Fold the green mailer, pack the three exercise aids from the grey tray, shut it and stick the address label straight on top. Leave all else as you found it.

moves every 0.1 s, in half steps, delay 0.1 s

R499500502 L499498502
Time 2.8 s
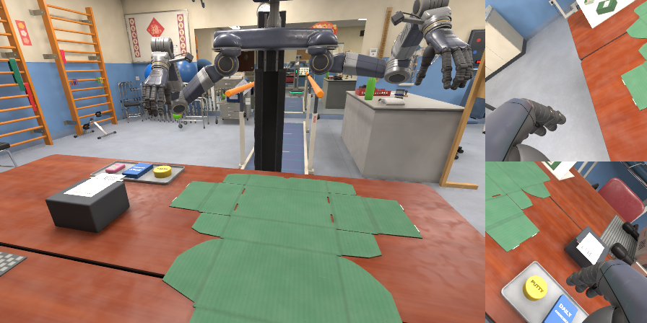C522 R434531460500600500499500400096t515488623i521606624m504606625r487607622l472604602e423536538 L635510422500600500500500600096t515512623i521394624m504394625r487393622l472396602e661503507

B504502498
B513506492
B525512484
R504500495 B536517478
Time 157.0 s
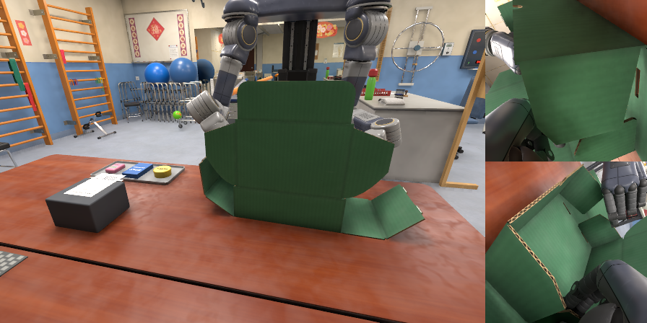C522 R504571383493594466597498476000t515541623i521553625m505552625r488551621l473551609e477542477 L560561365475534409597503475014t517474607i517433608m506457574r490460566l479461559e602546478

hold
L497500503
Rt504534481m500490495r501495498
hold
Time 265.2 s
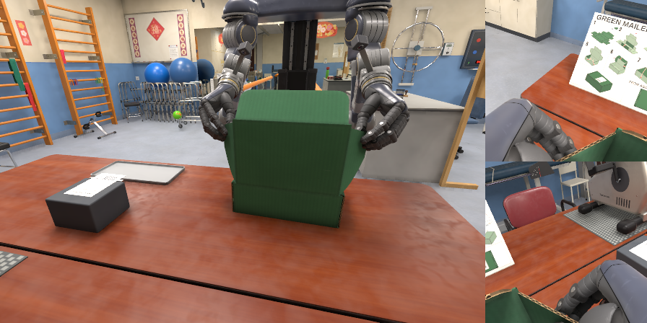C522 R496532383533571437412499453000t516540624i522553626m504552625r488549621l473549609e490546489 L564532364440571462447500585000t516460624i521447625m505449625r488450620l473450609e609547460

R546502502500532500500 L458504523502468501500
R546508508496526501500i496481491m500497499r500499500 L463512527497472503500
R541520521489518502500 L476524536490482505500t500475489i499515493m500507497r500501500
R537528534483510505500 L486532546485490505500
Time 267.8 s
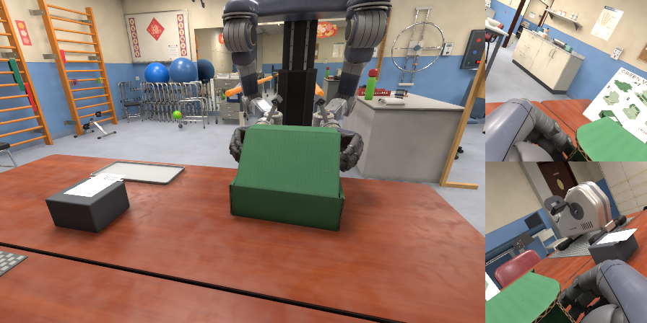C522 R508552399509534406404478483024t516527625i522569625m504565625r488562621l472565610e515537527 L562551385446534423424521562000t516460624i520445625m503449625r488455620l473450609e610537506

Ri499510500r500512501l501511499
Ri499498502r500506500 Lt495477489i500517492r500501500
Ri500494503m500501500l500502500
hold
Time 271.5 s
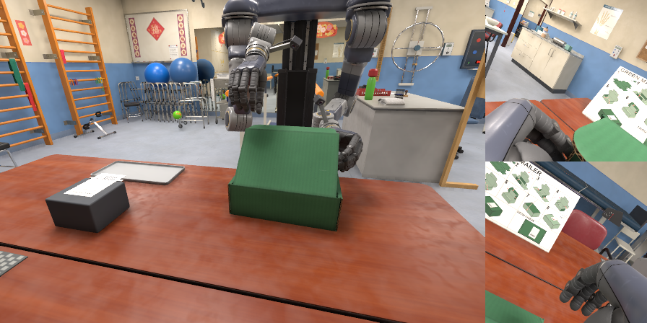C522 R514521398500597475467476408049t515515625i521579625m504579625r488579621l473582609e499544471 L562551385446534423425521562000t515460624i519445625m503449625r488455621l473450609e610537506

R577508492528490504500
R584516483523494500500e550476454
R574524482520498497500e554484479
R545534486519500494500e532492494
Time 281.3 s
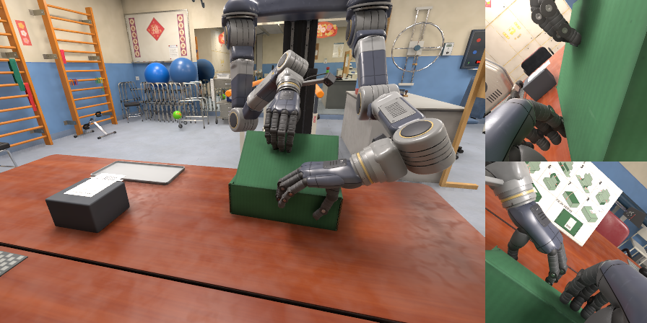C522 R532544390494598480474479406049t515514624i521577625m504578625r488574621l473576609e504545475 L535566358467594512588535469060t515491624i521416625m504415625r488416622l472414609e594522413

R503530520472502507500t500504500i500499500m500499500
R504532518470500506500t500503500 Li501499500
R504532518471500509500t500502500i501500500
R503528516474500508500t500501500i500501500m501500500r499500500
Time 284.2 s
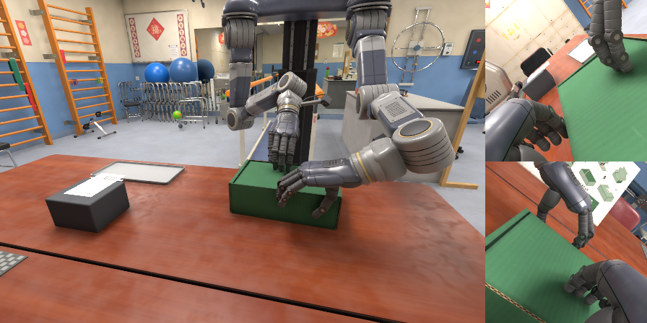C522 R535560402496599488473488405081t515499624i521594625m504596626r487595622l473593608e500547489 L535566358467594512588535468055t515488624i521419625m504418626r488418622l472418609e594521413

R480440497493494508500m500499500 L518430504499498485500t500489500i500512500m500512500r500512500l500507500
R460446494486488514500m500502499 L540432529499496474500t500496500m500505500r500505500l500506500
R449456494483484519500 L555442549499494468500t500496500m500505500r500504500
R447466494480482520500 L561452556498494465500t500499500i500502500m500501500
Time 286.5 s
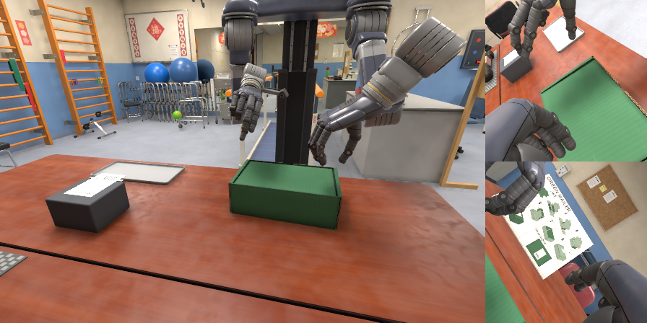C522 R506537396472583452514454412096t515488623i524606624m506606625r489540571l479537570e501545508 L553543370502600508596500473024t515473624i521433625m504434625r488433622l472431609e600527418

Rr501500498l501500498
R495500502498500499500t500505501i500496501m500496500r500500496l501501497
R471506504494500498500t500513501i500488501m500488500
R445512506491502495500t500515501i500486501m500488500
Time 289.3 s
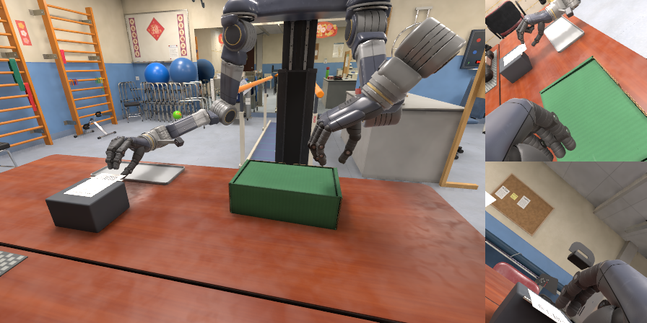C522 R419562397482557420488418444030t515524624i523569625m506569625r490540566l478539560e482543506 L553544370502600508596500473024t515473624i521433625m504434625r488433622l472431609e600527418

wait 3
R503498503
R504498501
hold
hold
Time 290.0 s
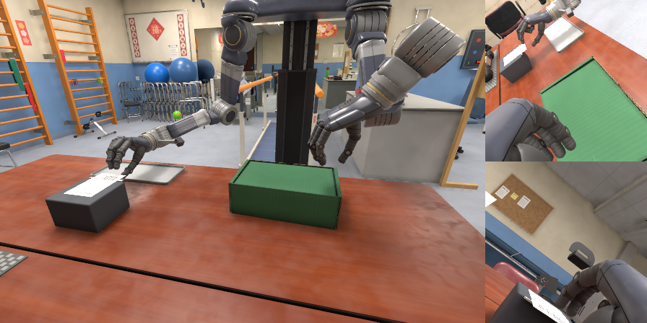C522 R419562397482557420488418444030t515524624i523569625m506569625r490540566l478539560e483543506 L553543370502600508596500473024t515473624i521433625m504434625r488433622l472431609e600527418

R500498500
R496498488
R491498471
R492498463
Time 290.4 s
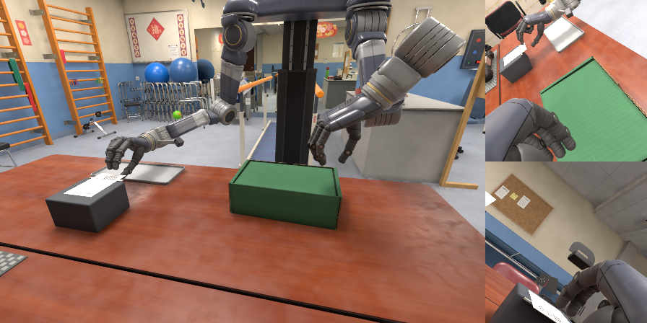C522 R418562396482557420487418444030t515524624i523569625m506569625r490540566l478539560e481543506 L553543370502600508596500473024t515473624i521433625m504434625r488433622l472431609e600527418

R495498466
R496498482
hold
R501496503
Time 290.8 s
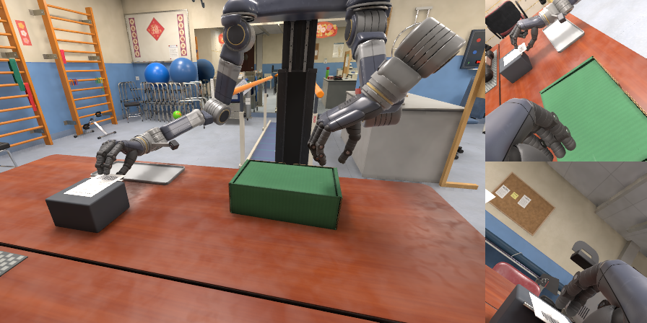C522 R417562389482557420488418444030t515524624i523569625m506569625r490540566l478539560e476542502 L553544370502600508596500473024t515473624i521433625m504434625r488433622l472431609e600527418

hold
Rt500504500i500495500m500496500
Rt500505500m500495500
Rt500505500i500494500m500495500
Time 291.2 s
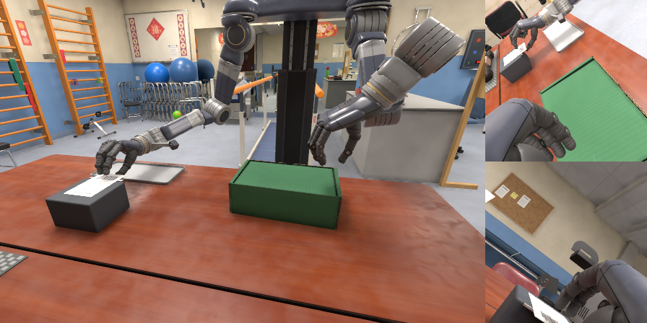C522 R417562389482557420488418444025t515526624i524567626m506567625r490540566l478539560e476542502 L553543370502600508596500473024t515473624i521433625m504434625r488433622l472431609e600527418

Rt500504500i500494500m500495500
Rt500504500i500494500m500495500
Rt500504500i500494500m500495500
Rt500504500i500494500m500495500
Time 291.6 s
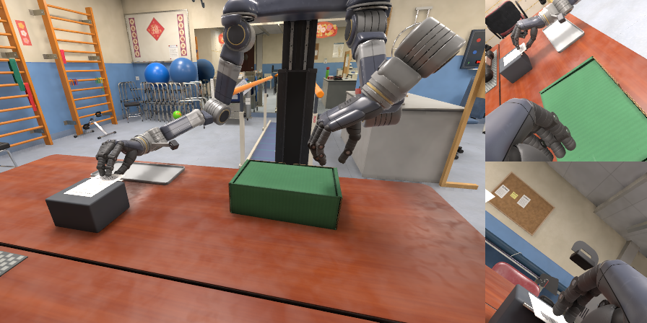C522 R417562389482557420488418444013t515532624i524559626m506560625r490540566l478539560e476542502 L553543370502600508596500473024t515473624i521433625m504434625r488433622l472431609e600527418

Rt500504500i500494500m500495500
Rt500504500i500494500m500495500
Rt500504500m500495500
Rt500501500i500497499m500498500
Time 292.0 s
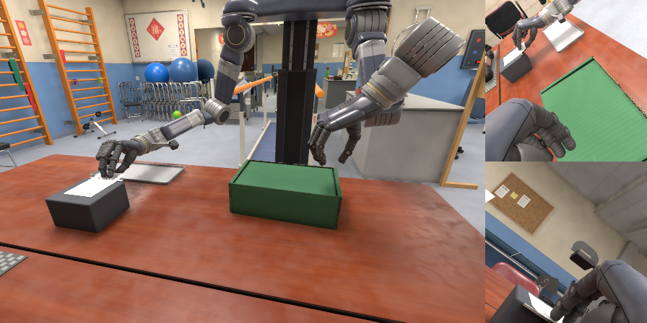C522 R417562389482557420488418444004t515536624i524554626m506555626r490540566l478539560e476542502 L553543370502600508596500473024t515473624i521433625m504434625r488433622l472431609e600527418

Rt500504498i499495498m500499498r500500499l501500499
Rt500507498i498494498m500498498r500500497l501500497
Rt500507498
Rr500500497l501500497
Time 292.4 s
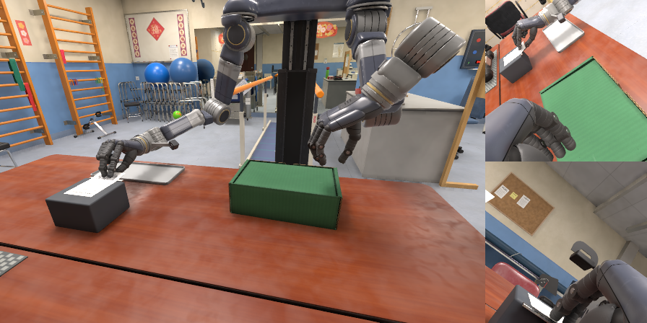C522 R417561389482557420488418445000t515538624i524553626m506553625r490540564l479539558e476542502 L553543370502600508596500473024t515473624i521433625m504434625r488433622l472431609e600527418

Rt501504498i499494497r500500497
Rm500498499r500500497l500500498
R501496503r500500497l500500498
R505472510l500500498
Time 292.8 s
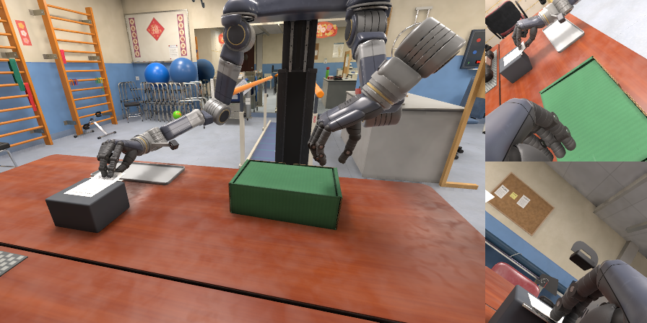C522 R417561389482557420487418445000t515538623i524553626m506553625r490540561l479539555e476542502 L553544370502600508596500473024t515473624i521433625m504434625r488433622l472431609e600527418

R508442520
R520418526i499497499r500501498l500501499
R535414527l500501499
R562428522503502499500r500501499l500501499
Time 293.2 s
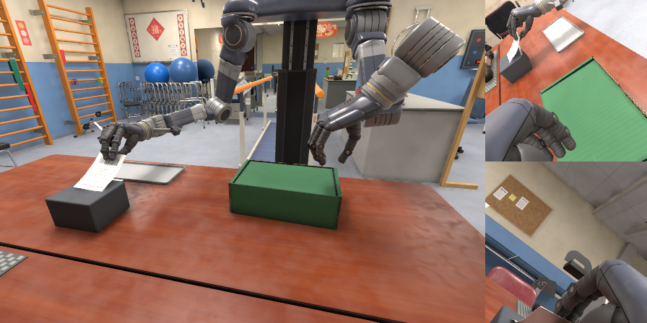C522 R420548393481557420488418444000t515539623i524550625m507553624r490540559l479540553e477541508 L553543370502600508596500473024t515473624i521433625m504434625r488433622l472431609e600527418

R584446515r500502499l500501499e513484558
R593456512502502501500e497474563
R598462512503502499500e468460565
R602464513503502499500e432438561
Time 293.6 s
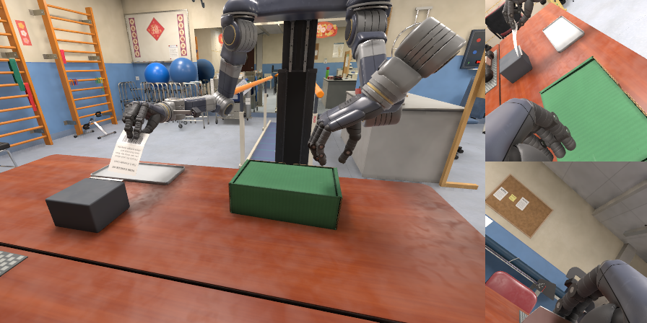C522 R437537396480559422486419443000t515539623i524550625m507553624r490542557l478541552e479537521 L553544370502600508596500473024t515473624i521433625m504434625r488433622l472431609e600527418

R602464513503502499500e409426540
R600466510503502499500e422442510
R597472507e452472487
R599482502500502500500e482506472
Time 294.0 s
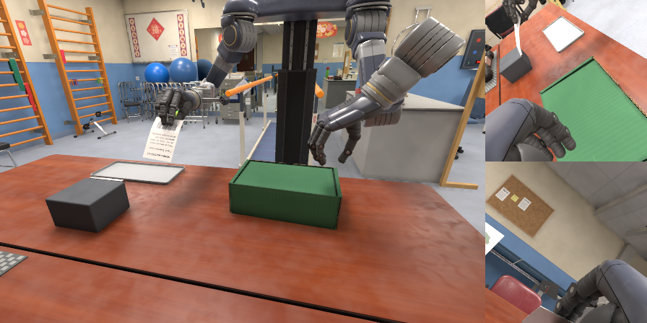C522 R460529398479560423484420442000t515539623i524550625m507553624r490542557l478541552e463524530 L553543370502600508596500473024t515473624i521433625m504434625r488433622l472431609e600527418

R601494496e506530460
R601502490500502500500e524544451
R601510485497502501500e534550446
R602514483e541550445
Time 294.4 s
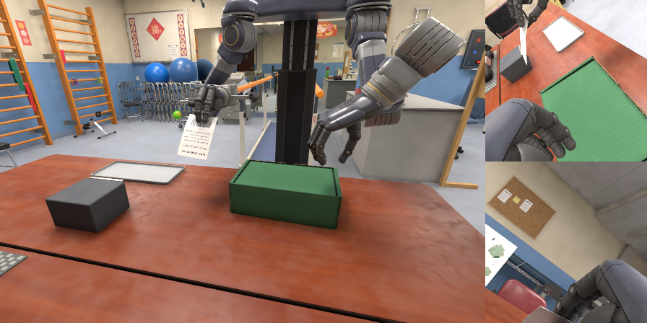C522 R482528396478560423483420442000t515539623i524550625m507553624r490542557l478541552e463528523 L553543370502600508596500473024t515473624i521433625m504434625r488433622l472431609e600527418

R600514483497498501500e547548445
R600514483e553544447
R600514483497500501500e561538448
R602514483e567532450
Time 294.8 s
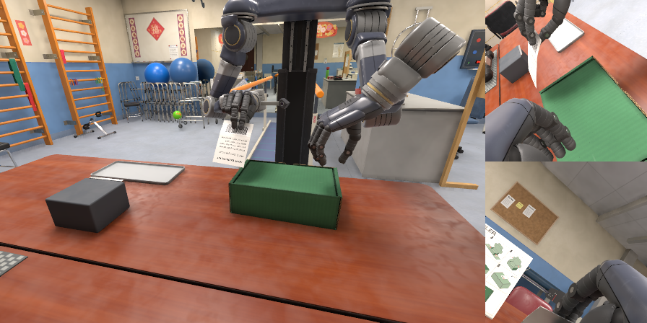C522 R504532391477559422484419444000t515539623i524550625m507553624r490542557l478541552e473539510 L553543370502600508596500473024t515473624i521433625m504434625r488433622l472431609e600528418

R599514484498500499500
R586512486498500499500
R566508488
R536504494498498499500
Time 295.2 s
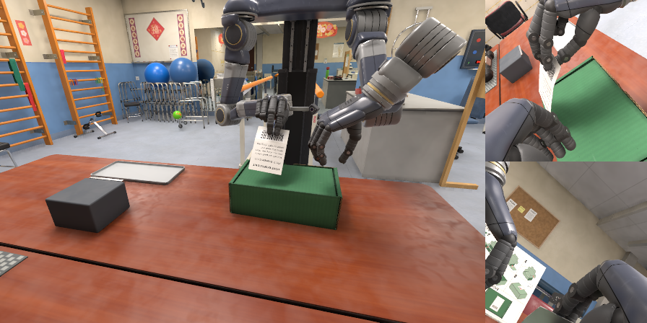C522 R525535387477557421484418445000t515539623i524550625m507553624r490542557l478541552e488545500 L553544370502600508596500473024t515473624i521433625m504434625r488433622l472431609e600527418

R510500501
hold
R499500502500500500500
hold
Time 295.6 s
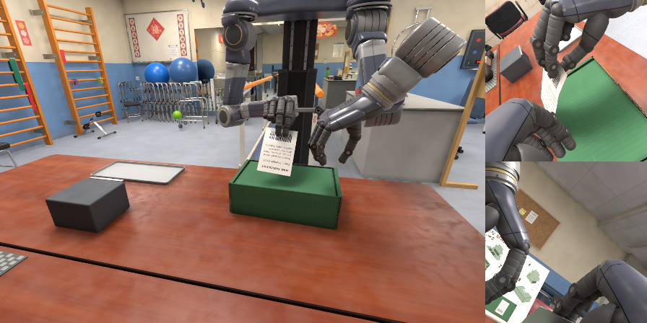C522 R528535387477557421484418445000t515539623i524550625m507553624r490542557l478541552e491546499 L553543370502600508596500473024t515473624i521433625m504434625r488433622l472431609e600527418

R499502502
R497516501
R499532504
R501538509497500501500
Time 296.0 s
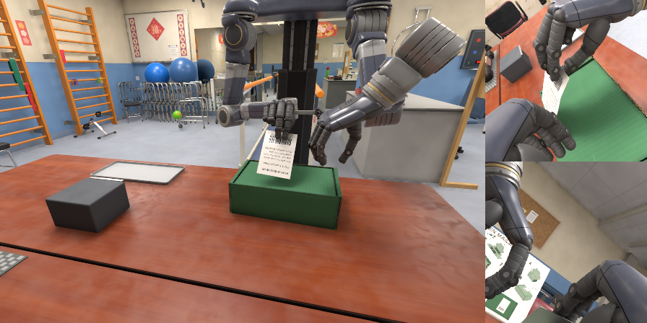C522 R528538387477557421484418445000t515539623i524550625m507553624r490542557l478541552e491546499 L553544370502600508596500473024t515473624i521433625m504434625r488433622l472431609e600527418

R503538514496500501500
R505536521493500502500i500499500m499497499
R508534526490500503500
R508534526490500503500
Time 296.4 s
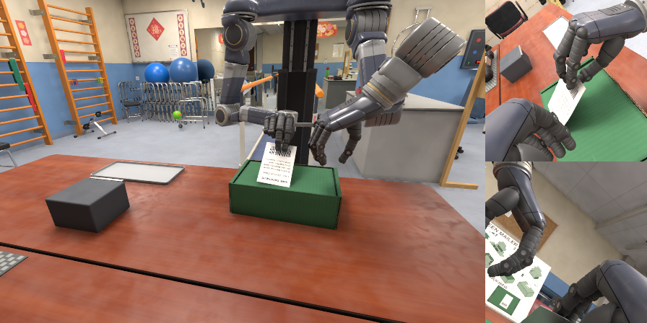C522 R529546390476553419485415449000t515539623i524551625m506552624r490542557l478541552e487545500 L553543370502600508596500473024t515473624i521433625m504434625r488433622l472431609e600527418

R505536523490500503500
R504538518493500502500i499497499m500499499
R503536514496500501500
R503520510496500501500
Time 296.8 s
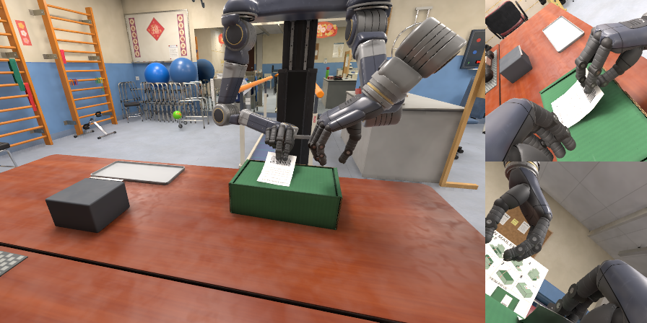C522 R530554394476547415487412454000t515539623i524550625m506552624r490542557l478541552e485545500 L553543370502600508596500473024t515473624i521433625m504434625r488433622l472431609e600527418

hold
hold
hold
hold
R499500502
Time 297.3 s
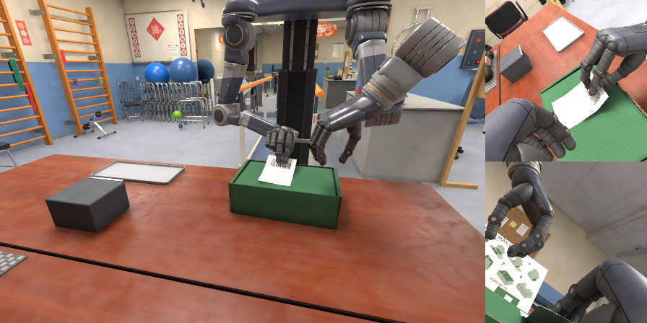C522 R530556395476546415487411456000t515539623i524550625m506552624r490542557l478541552e485545500 L553543370502600508596500473024t515473624i521433625m504434625r488433622l472431609e600527418

R497502501
hold
hold
hold
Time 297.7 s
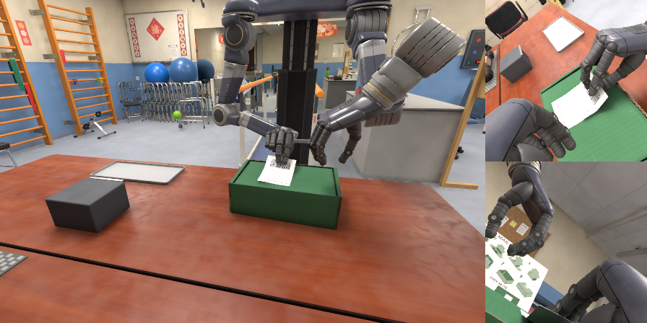C522 R530556395476546415487411456000t515539623i524550625m506552624r490542557l478541552e485545500 L553543370502600508596500473024t515473624i521433625m504434625r488433622l472431609e600527418

L475506510
L448512520
L429518526
L418520528
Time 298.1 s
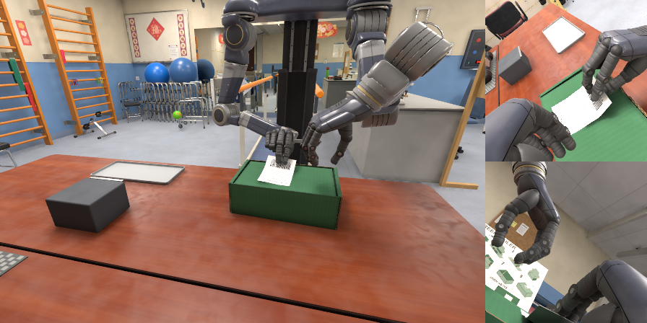C522 R530556395475546415487411456000t515539623i524550625m506552624r490542557l478541552e485545500 L548545372502600508596500473024t515473624i521433625m504434625r488433622l472431609e598528419

L415522529
L422522527
L443526522
L465528515
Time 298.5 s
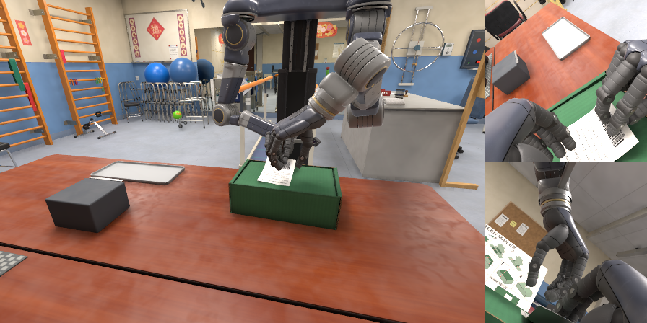C522 R529556395475546415487411456000t515539623i524550625m506552624r490542557l478541552e485545500 L530550378502600509596500473024t515473624i521433625m504434625r488433622l472431609e591529421

L485532507
Rt500504499m500499500 L497532503
L502528501
L502522501
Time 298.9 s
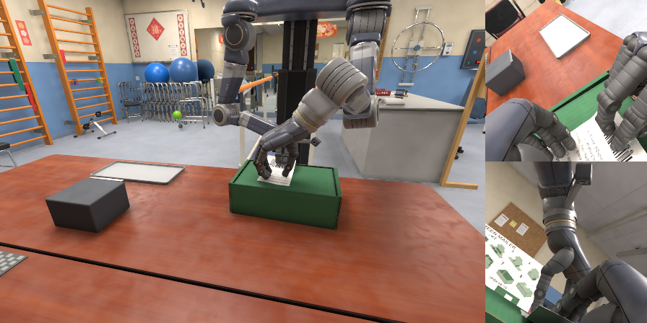C522 R530556395476546415487411456000t515539623i524550625m506552624r490542557l478541552e485545500 L525557380502600509596500473024t515473624i521433625m504434625r488433622l472431609e590530423

L504520501m499499501
Lm499498501
hold
hold
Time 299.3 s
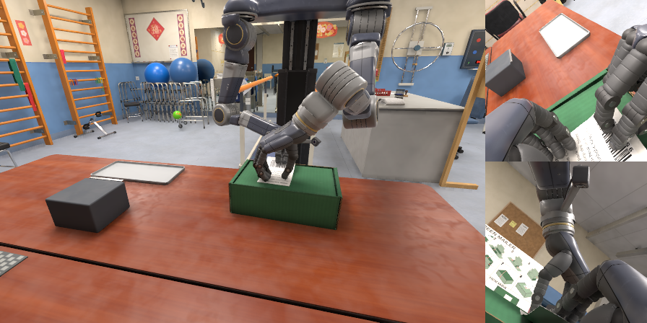C522 R530556395475546415487411456000t515538623i524551625m506552624r490542557l478541552e485545500 L524558380501600507596501473024t515473624i521433625m504435624r488433622l472431609e590531424

Rt500502500i500498500 L504520501t500497500i500501500
Rt501500500i500499500 Lt500493499i500503500m500500501
Rt500498500i500501500m500502500 Lt501488497i500506498m500501500
Rt500497500i500505501m500503500 Lm500502500
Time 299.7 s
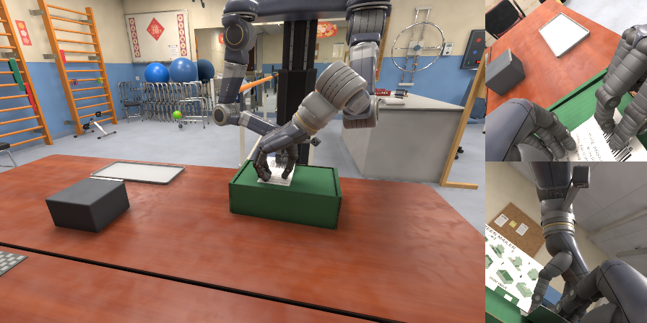C522 R530556395475546415487411456000t515538624i524551626m506551624r490542557l478541552e485545500 L524558380501600507596501473023t515472624i521434625m504434624r488433622l472431609e590531423

Rt500497499i501506500m500505500 Lt500493499i500502500
Rt500495500i500512500m500507501r500500502l500500502 Lt500501501i500499501m500500502
Rt500494500l501498503 Lt499504501i500498501m500499502
Rt500495501m500504501r500497504l501498503 Lt499505501i500497501m500498502
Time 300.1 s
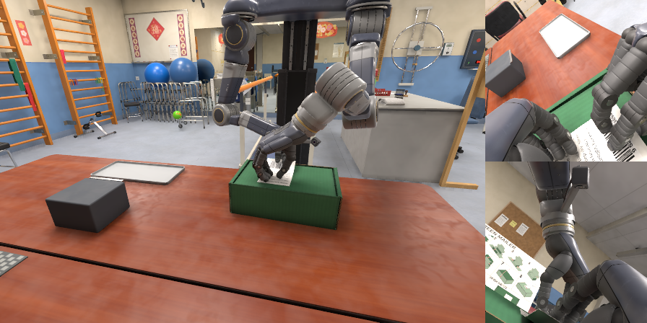C522 R529556395476546415487411456008t515533624i524555626m506557624r490542558l478541552e485545500 L524558380500600507596502472009t516462622i521439624m504437623r488435621l472431609e590531424

Rt500495501i500502500r500497504l500500502 Lt499506501i500496501
Rt500495501r500498504l500500502 Lt499506502
Lt499506502
Rt499494501r500500502l500500502 Lt499506502i500496501
